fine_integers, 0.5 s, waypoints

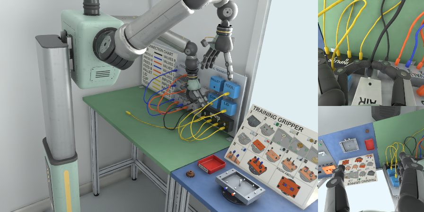R 479 -313 1336, 0 0 -100, 0 100 0, 126, tips 0 -75 145, 23 74 147, 0 74 147, -23 74 147. L 641 41 1013, 9 -11 -99, -17 98 -12, 0, tips 0 10 129, 23 -103 128, 0 -8 130, -23 -102 130. Base. Camera -312 -1207 1707, 46 78 -42, 88 -48 6
47871,-31298,133648,-11,-31392,-8,12610,0,-7533,14508,2303,7366,14673,0,7366,14673,-2303,7365,14673,64110,4122,101280,-2736,30489,-1734,22,0,1036,12912,2303,-10344,12822,0,-756,13011,-2303,-10182,12986,0,0,0

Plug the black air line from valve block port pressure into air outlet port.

47864,-31285,133654,-11,-31392,10,12610,0,-7528,14510,2303,7361,14675,0,7360,14675,-2303,7360,14675,64127,4281,101190,-2778,30492,-1720,0,0,259,12428,2303,-10321,12855,0,370,12311,-2303,-10704,12465,3,-2,0
